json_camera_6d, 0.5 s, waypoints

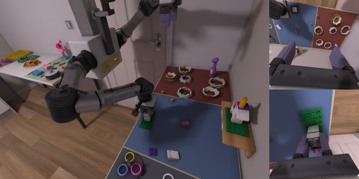R 67 121 694, 15 77 62, -93 -11 36, 30. L 154 -309 569, 14 77 62, 47 -60 64, 94. Base. Camera 601, -15 -77 -62
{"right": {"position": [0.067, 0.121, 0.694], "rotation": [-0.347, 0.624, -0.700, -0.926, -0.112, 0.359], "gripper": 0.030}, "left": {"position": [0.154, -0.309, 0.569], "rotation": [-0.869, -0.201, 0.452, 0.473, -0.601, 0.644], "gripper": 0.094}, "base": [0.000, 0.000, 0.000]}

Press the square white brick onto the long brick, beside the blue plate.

{"right": {"position": [0.068, 0.130, 0.702], "rotation": [-0.347, 0.624, -0.700, -0.926, -0.112, 0.359], "gripper": 0.000}, "left": {"position": [0.154, -0.309, 0.569], "rotation": [-0.869, -0.201, 0.451, 0.473, -0.601, 0.644], "gripper": 0.094}, "base": [0.000, 0.000, 0.000]}
